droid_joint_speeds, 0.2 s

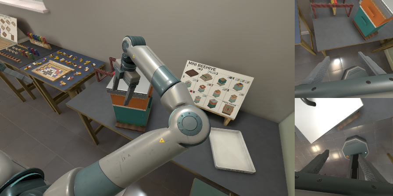R joints 115 46 -90 100 -54 94 -90, 535 -195 426, -13 28 -95, -51 -84 -17, 98. L joints 3 103 25 131 115 -69 38, 449 346 416, 41 -35 -84, -22 -93 28, 94. Torso joints 739. Base. Camera 128 -499 902, 66 26 -71, 38 -92 1

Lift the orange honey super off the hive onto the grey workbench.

[-0.06, 0.20, -0.05, -0.20, 0.18, -0.06, 0.26, 0.27, 0.19, -0.83, 0.02, 0.14, -0.43, -0.04, -0.04, 0.30, 0.001, 0.000, 0.000, 0.00]
